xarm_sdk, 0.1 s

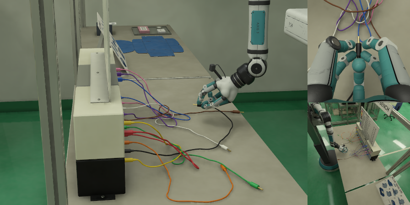R 332 -406 76, 71 -24 -66, -69 -38 -61, 22, tips 0 -24 147, 23 -8 147, 8 8 144, 13 -17 93, -11 -5 144. Base. Camera 728 1259 716, -11 -93 -35, -99 12 0
arm.set_servo_cartesian([332.2, -406.0, 75.8, -137.1, -26.2, -83.5])
arm.set_gripper_position(118)
arm.move_thumb(0.0, -24.3, 146.8)
arm.move_index(23.2, -7.6, 147.2)
arm.move_middle(8.1, 7.7, 143.6)
arm.move_ring(12.8, -17.2, 93.4)
arm.move_little(-10.5, -5.1, 143.7)
base.move(0.0, 0.0, 0.0)

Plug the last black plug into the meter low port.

arm.set_servo_cartesian([359.4, -390.4, 109.0, -137.1, -26.2, -80.0])
arm.set_gripper_position(39)
arm.move_thumb(0.0, -24.5, 146.9)
arm.move_index(23.4, -7.5, 147.1)
arm.move_middle(0.1, 1.0, 137.5)
arm.move_ring(12.5, -17.3, 93.7)
arm.move_little(-1.2, 1.3, 137.5)
